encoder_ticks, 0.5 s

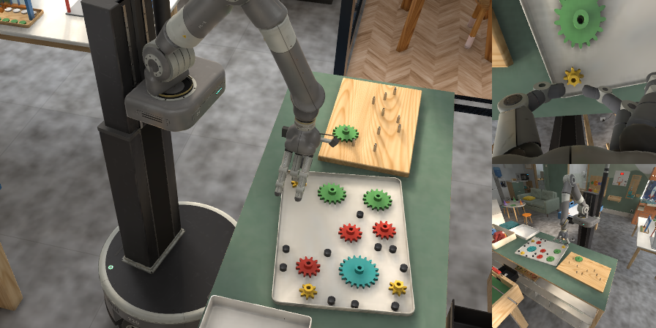R joints 11 33 22 128 -42 28 116, 467 50 59, 0 -4 -100, 11 -99 4, 28, tips 0 -27 158, 30 124 157, 0 24 160, -30 124 157. Torso joints 794. Base. Camera 950 -1252 1350, -34 66 -67, 89 46 0
2176,2426,2294,3506,1571,2372,3366,28,0,-27,158,30,124,157,0,24,160,-30,124,157,794,0,0,2048

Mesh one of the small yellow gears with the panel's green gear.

2167,2435,2282,3505,1567,2360,3378,28,0,-27,158,30,124,157,0,24,160,-30,124,157,794,0,0,2048
